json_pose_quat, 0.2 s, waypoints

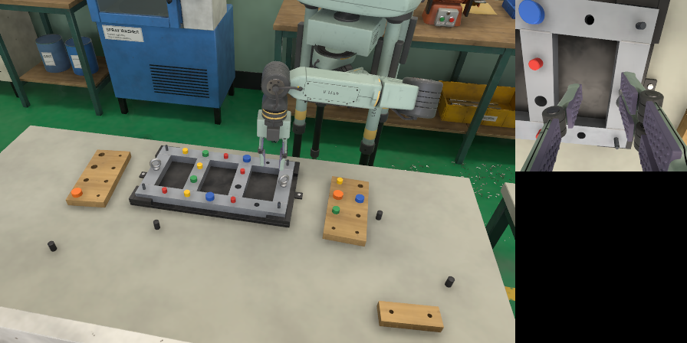R 600 -31 106, 1 0 -100, -39 92 -1, 40. Base. Camera 1380 324 806, -67 -34 -66, -46 89 1
{"arm": {"position": [0.600, -0.031, 0.106], "rotation": [0.002, -0.199, 0.980, -0.003], "gripper": 0.040}, "base": [0.000, 0.000, 0.000]}

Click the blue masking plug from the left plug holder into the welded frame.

{"arm": {"position": [0.590, 0.026, 0.106], "rotation": [0.000, -0.199, 0.980, 0.001]}}
